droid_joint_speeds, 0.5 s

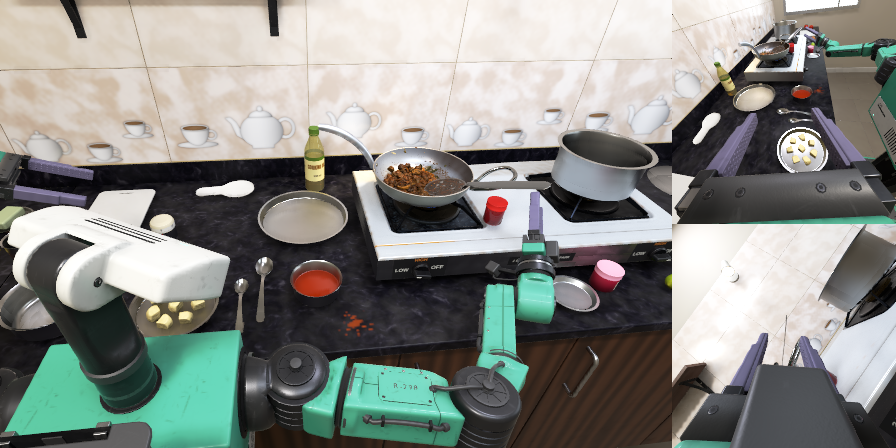R joints 93 110 -103 82 82 33 76, 418 -731 224, 85 -35 38, 17 -51 -85, 46. L joints 82 66 -43 83 -42 88 -46, 424 171 318, 19 -90 -39, -98 -20 -1, 80. Torso joints 589. Camera -240 -209 710, 79 -10 -61, -11 -99 2

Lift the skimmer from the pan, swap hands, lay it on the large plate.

[-0.01, -0.39, 0.07, -0.46, -0.04, -0.05, 0.15, 0.42, 0.00, 0.00, 0.00, 0.00, 0.00, 0.00, 0.00, 0.00, 0.000]
